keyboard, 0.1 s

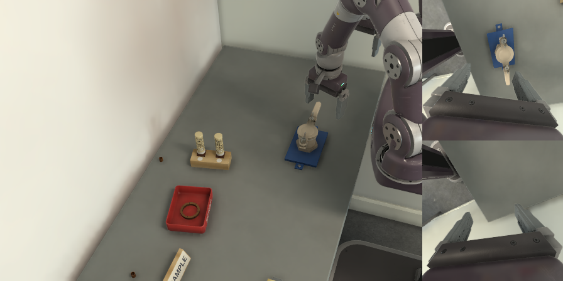R 382 1032 1380, 0 100 0, -80 0 60, 94. L 229 1027 1109, -1 100 2, -72 -2 70, 94. Base. Camera 1215, -7 72 70, 100 9 0

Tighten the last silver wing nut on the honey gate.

L> d1 r1 s1
